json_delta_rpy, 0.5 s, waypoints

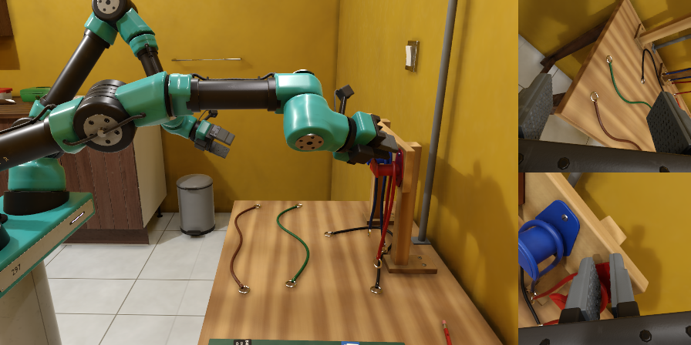R 998 -146 294, 85 41 -32, 50 -48 72, 13. L 595 301 169, 89 -2 -45, 30 -72 63, 94. Camera 816 -945 514, -9 94 -33, 100 9 -1

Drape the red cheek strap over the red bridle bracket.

{"right": {"position": {"x": -1.8, "y": -0.9, "z": 8.0}, "rotation": {"roll": 2.7, "pitch": 1.4, "yaw": -1.0}}, "left": {"position": {"x": 8.0, "y": -11.2, "z": -3.0}, "rotation": {"roll": 0.7, "pitch": -0.2, "yaw": -3.0}, "grip": 0.57}}
